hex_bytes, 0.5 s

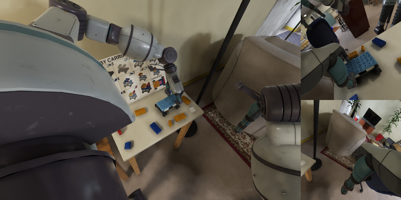R 381 457 246, 0 100 0, 85 0 52, 119, tips 21 -14 152, 30 130 154, 6 130 155. L 132 644 488, 1 100 -2, -53 2 85, 29, tips 24 -24 135, 24 -92 136, 8 -56 78. Base. Head 58 53. Camera 1456, 0 80 60, 100 0 0

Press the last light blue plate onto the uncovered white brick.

800800800800800800000800800800800800800800800800800800800800800800C077FB86181D7F479D825800800800800800800800800
